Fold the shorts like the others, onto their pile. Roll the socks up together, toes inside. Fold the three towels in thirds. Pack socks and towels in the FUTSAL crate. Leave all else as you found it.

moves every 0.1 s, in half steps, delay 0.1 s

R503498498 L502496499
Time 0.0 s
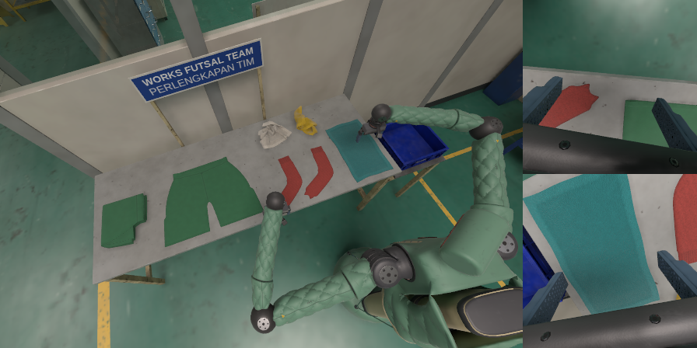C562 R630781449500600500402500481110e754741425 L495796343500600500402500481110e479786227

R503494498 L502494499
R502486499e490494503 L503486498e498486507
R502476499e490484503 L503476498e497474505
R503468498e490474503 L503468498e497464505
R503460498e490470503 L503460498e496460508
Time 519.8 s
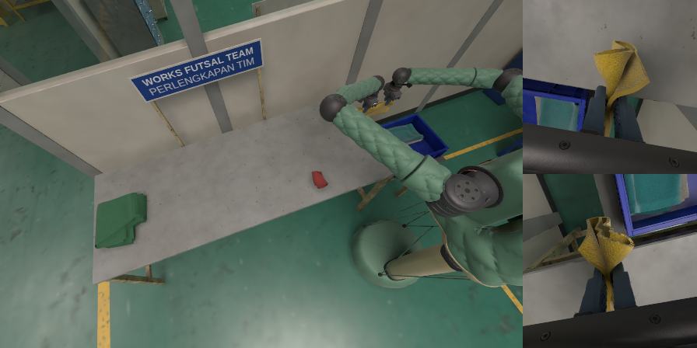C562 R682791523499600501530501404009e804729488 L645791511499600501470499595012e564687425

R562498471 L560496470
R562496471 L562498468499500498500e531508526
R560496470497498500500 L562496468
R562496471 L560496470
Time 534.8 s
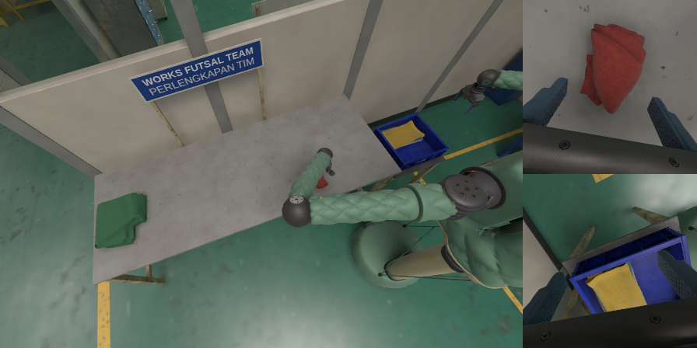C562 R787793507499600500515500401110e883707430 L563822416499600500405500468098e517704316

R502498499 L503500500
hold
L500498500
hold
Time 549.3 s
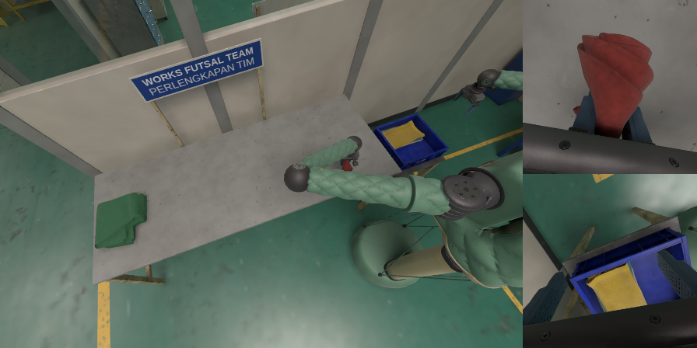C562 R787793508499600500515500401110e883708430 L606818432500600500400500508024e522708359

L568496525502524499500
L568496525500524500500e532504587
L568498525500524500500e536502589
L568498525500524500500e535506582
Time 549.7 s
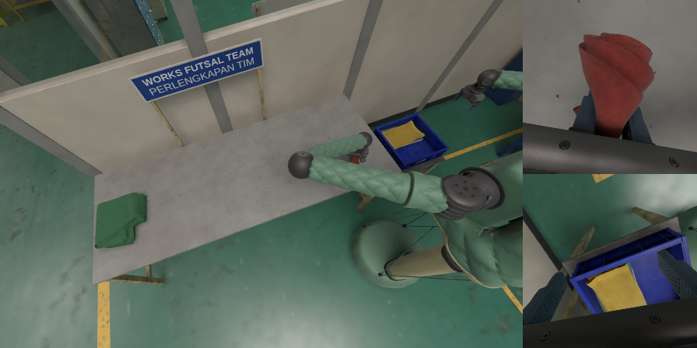C562 R788793507499600500515500401110e884708429 L621818438500600501403500525024e528709375

L567498523499524498500e538506580
L567496523500524500500
L566496524502522499500
L567498523502524499500
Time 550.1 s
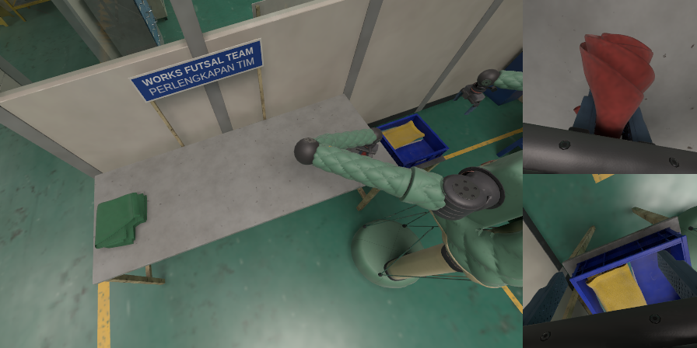C562 R788793508499600500515500401110e884708429 L636818443500600500409500542024e536710391

L569498522502524499500e550506575
L569496522500524500500
L570496523500522500500
L570498521500520500500
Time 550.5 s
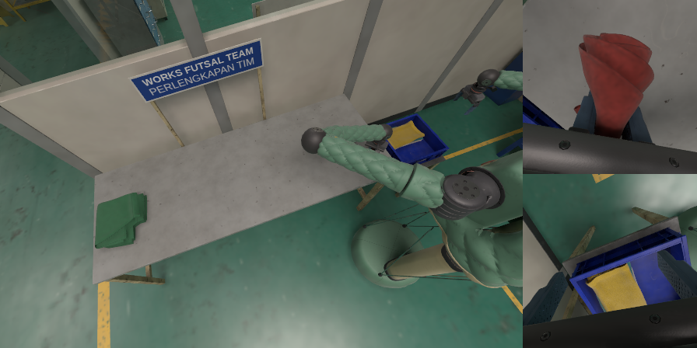C562 R788793508499600500515500401110e884708429 L651818449500600500418500557024e546711405

L569500519499520498500e558508566
L569498519499520498500
L569498519500518497500
L569500516500518497500
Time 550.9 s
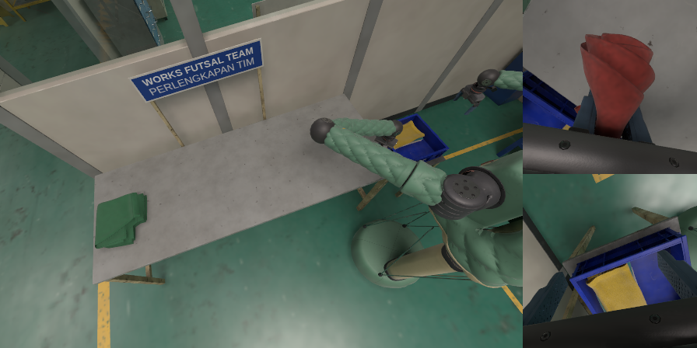C562 R788793508499600500515500401110e884708429 L666818454501600499427501568024e557713418

L568500518500518500500e563510557
L571498518500518500500e566506557
L572498517500518500500e569508555
L569500516499518498500e563512547
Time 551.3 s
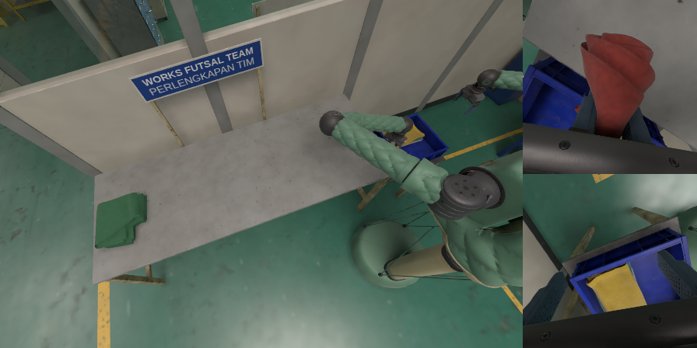C562 R788793508499600500515500401110e884708429 L681819458501600499436502577024e570714429

L571502515499520498500e567516546
L569502516500518500500e569512545
L569500516500518500500
L569500516500518497500
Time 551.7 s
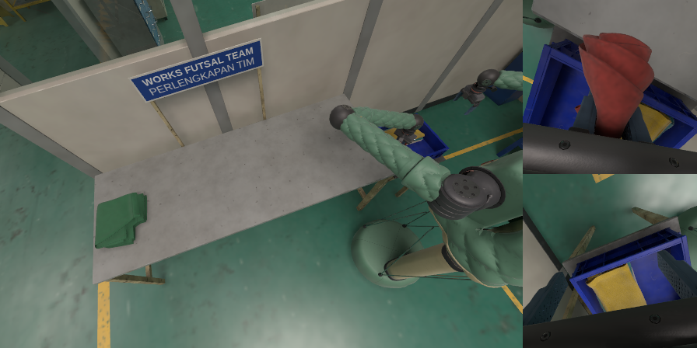C562 R788793508499600500515500401110e884708429 L696820462501600498447503585024e584716438

L568502515500520497500
L571504515499520498500
L568508515499514498500e575516533
L568514515499510498500
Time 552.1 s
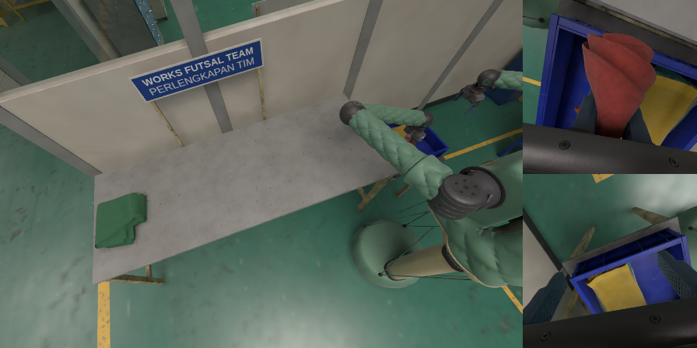C562 R788793508499600500515500401110e883708430 L711821466502600496459504591024e597719444

L570520513499508498500
L564528510499508498500
L553538509498508497500
L539548504498506497500
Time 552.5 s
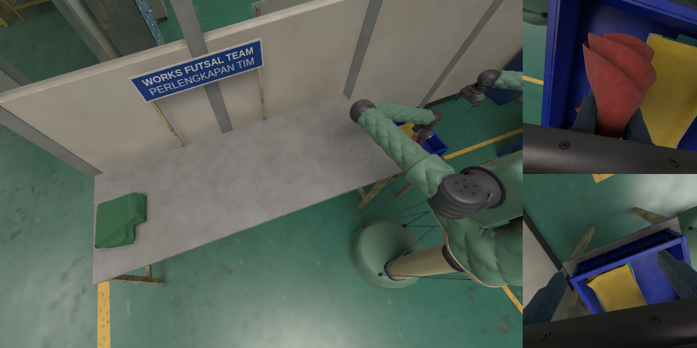C562 R788793508499600500515500401110e883708430 L725827469502600495465506594024e610725448

L526560500499504498500e547546504
L512564498e540542502
L506554498
L500540497
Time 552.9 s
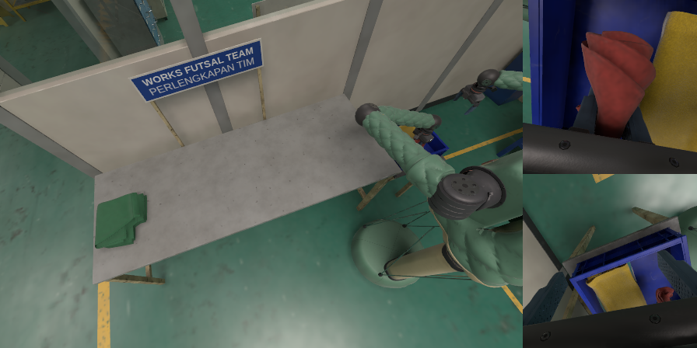C562 R787793508499600500515500401110e883708430 L730840469503600493467508594024e616733448

L498520497
hold
hold
hold
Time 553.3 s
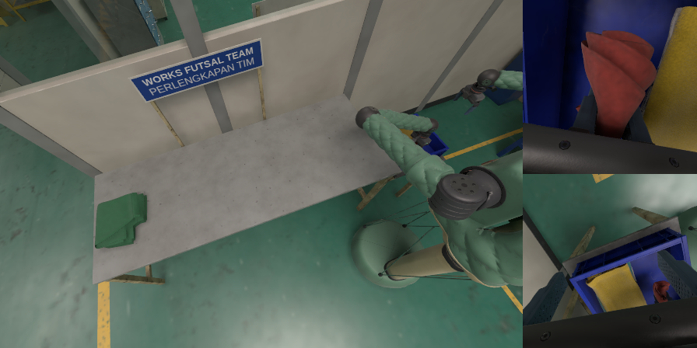C562 R788793508499600500515500401110e883708430 L730844469503600493467507594024e617735448

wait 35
L500504497
L500512497
L499520496501502502500
L499524496
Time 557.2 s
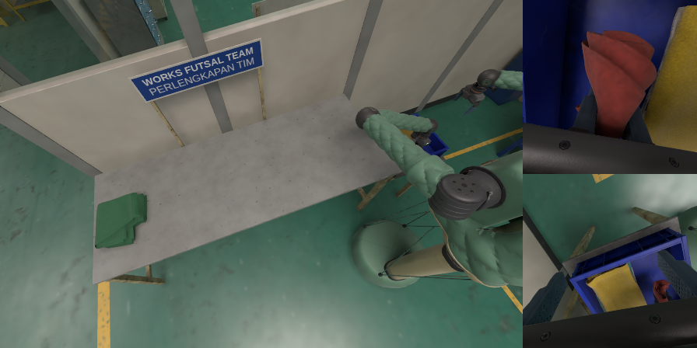C562 R788793508499600500515500401110e883708430 L731846469503600493467507594024e618737447

L500528497
L500530497501500502500
L499530496
L498530494e519520498
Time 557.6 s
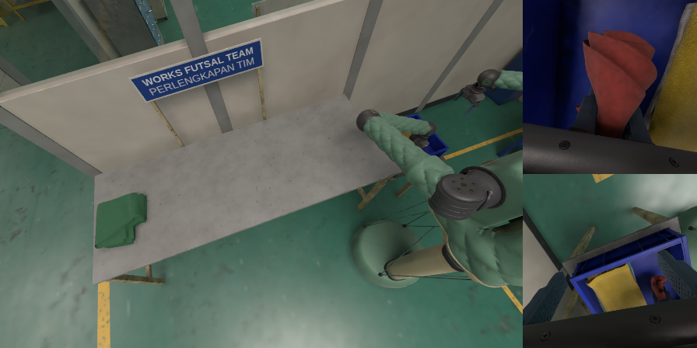C562 R788793508499600500515500401110e883708430 L731853469502600494468506594024e620741446

L498530497
L499528498503500500500
L500524497
L499516496
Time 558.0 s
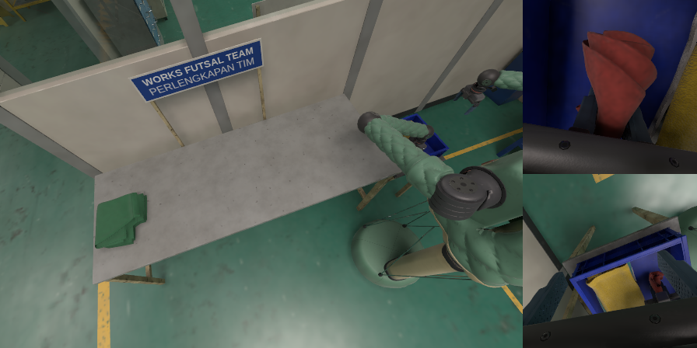C562 R788793508499600500515500401110e883708430 L731860469501600495468505594024e622745446

hold
hold
hold
hold
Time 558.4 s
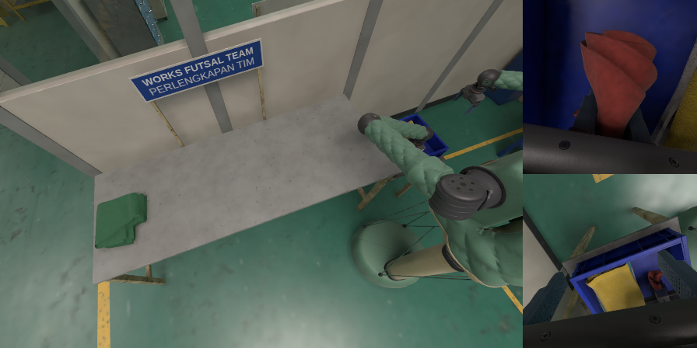C562 R788793508499600500515500401110e883708430 L731861468501600495468505595024e622745445

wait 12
L500498497500500500540
L499498496500500500540
L499498496500502500540
L499498496502502499535
L499498496
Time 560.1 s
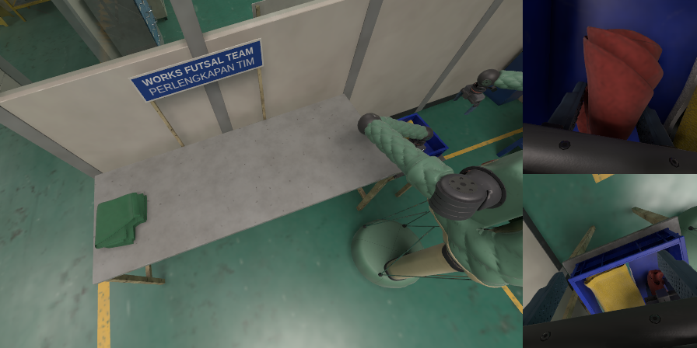C562 R788793508499600500515500401110e883708430 L731861468501600495468505595064e622745445

L501498494500500500500
L499496496
L501494494
L500486497
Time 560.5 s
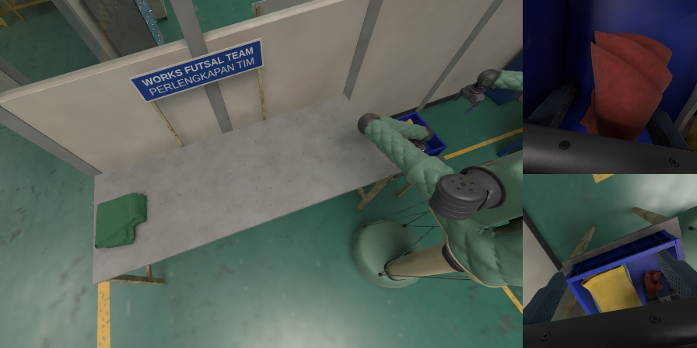C562 R788793508499600500515500401110e883708430 L731861468501600495468505595080e622745445

L499476498
L499464498
L499454498e499476508
L500444497503500500500e499466511
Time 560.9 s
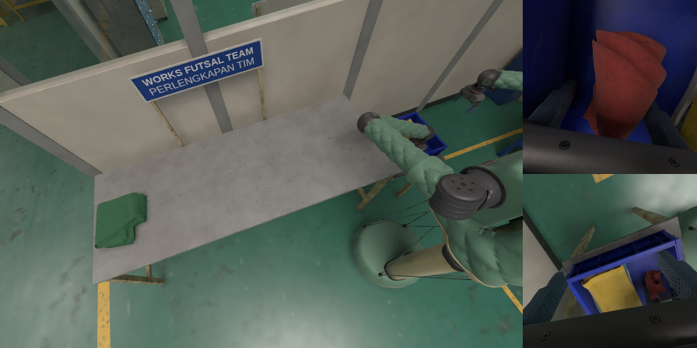C562 R788793508499600500515500401110e883708430 L731856468502600495468505595080e620741447

L499434498e496462511
L498428497504500502500
L495426497
L492428493504500502500
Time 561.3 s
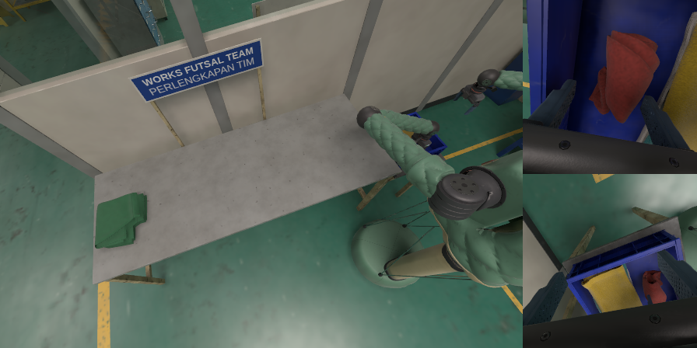C562 R788793508499600500515500401110e883708430 L731842468501600498468502595080e617732449

L488436494504500502500
L491462495
Le505492503
hold
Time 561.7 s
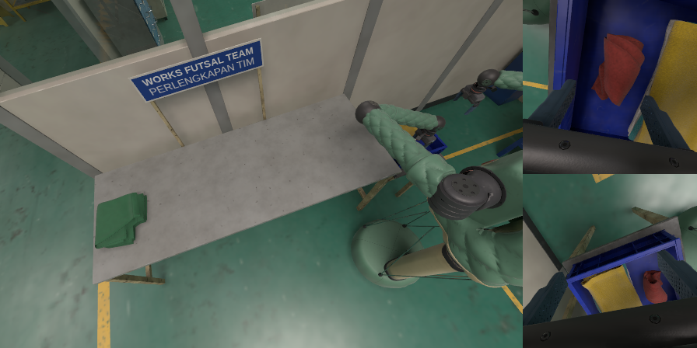C562 R787793508499600500515500401110e883708430 L729832467500600500468500595080e614726449

hold
hold
hold
L498496497
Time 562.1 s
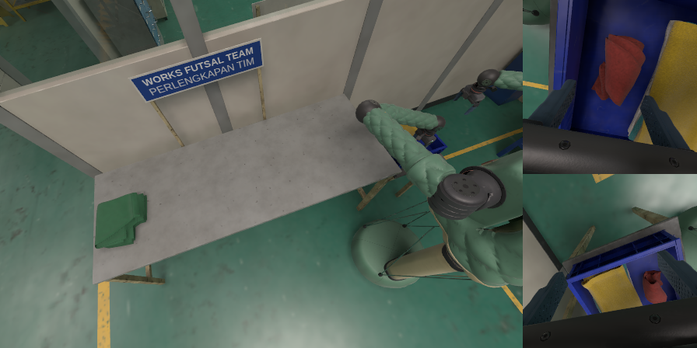C562 R788793508499600500515500401110e883708430 L729832467500600500468500595080e615726449

hold
hold
hold
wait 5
L495482497500500500530
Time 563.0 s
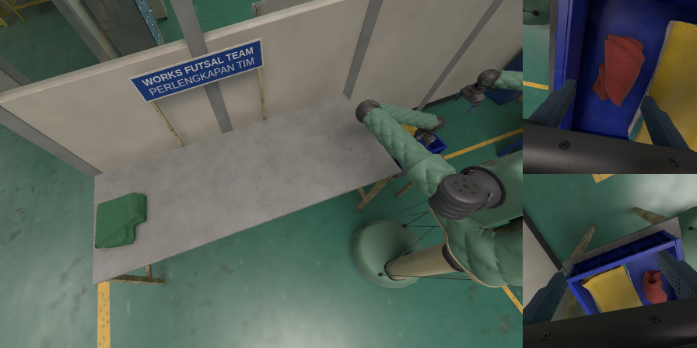C562 R788793508499600500515500401110e883708430 L729832467500600500468500595080e615726449

L488464494
L479444493
L473432491502498499500
L466428489e465458495
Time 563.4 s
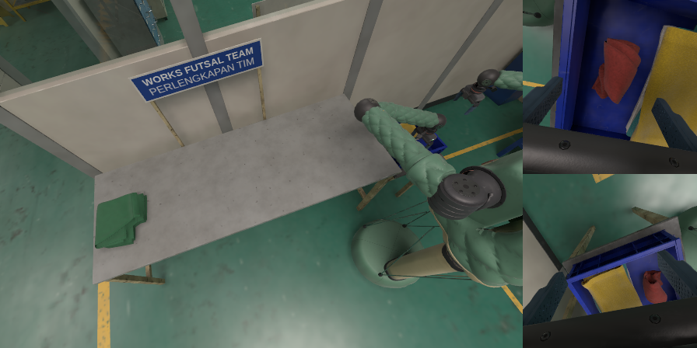C562 R788793508499600500515500401110e883708430 L726823466500600500468500595110e609719449

L460430488e464456493
L458432490e461460490
L454434488498498501500e456460487
L449438487e456464484
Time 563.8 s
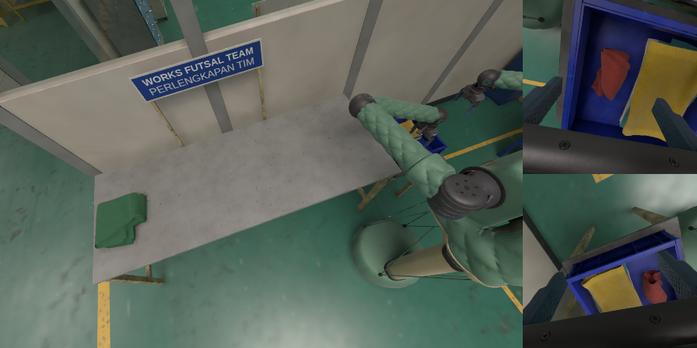C562 R787793508499600500515500401110e883708430 L718809464500600500467500595110e599709446

L448442486500498500500e454466481
L442444485e444464475
L439448485500498500500e452466475
L436450484
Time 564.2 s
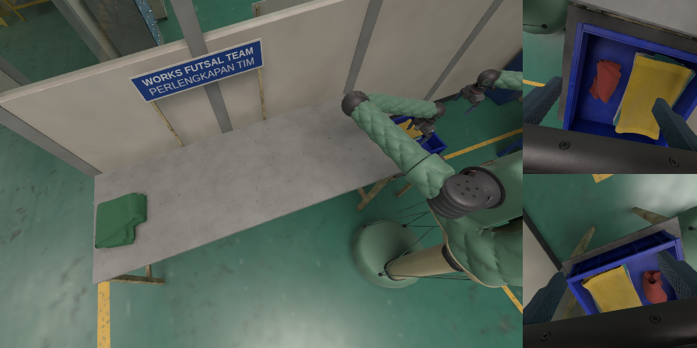C562 R787793508499600500515500401110e884708430 L706798462500600500466500594110e586700440

L439456485500498500500
L449466487
L461476490498498501500
L479486493
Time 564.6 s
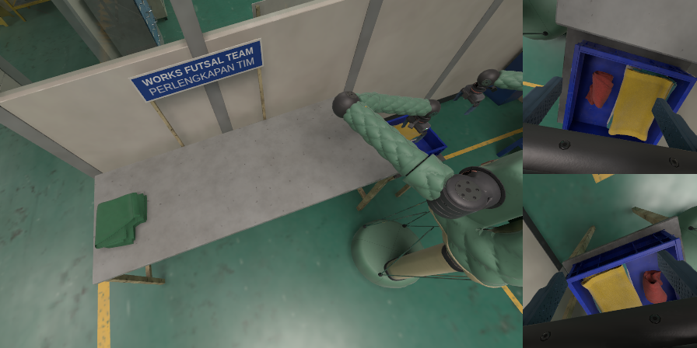C562 R787793507499600500515500401110e884708429 L694789459500600500465500594110e576695434

hold
hold
hold
L498498497
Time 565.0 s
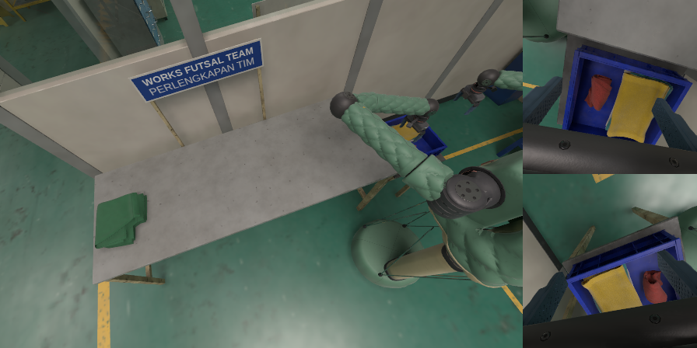C562 R788793508499600500515500401110e884708429 L693789459500600500464500593110e576695434

hold
L496498495
L496498495
hold
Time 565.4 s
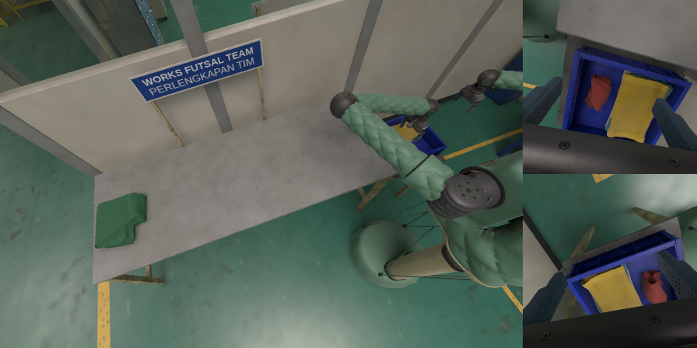C562 R787793508499600500515500401110e884708430 L693789459500600500464500593110e575695433

hold
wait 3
L498496497
hold
hold
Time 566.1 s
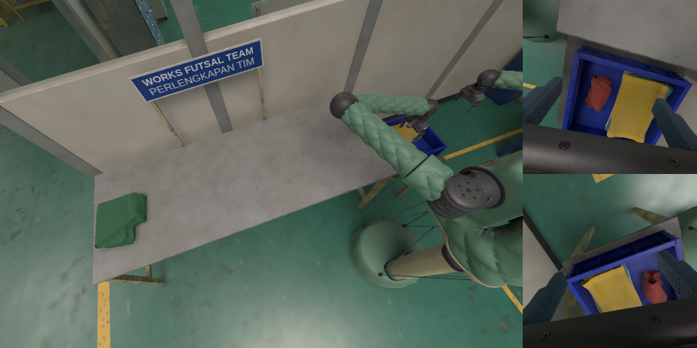C562 R788793508499600500515500401110e884708429 L692789459500600500464500593110e575695433

hold
hold
hold
hold
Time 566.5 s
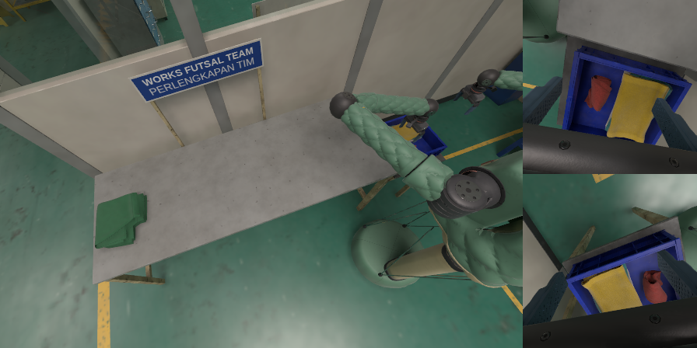C562 R788793508499600500515500401110e884708429 L692789459500600500464500593110e575695433

hold
hold
hold
hold
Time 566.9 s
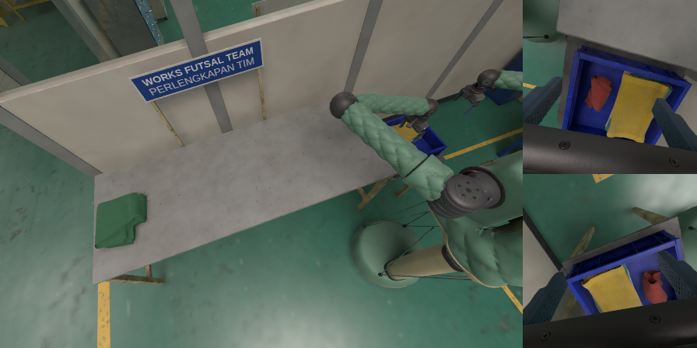C562 R788793508499600500515500401110e884708430 L692789459500600500464500593110e575695433

done
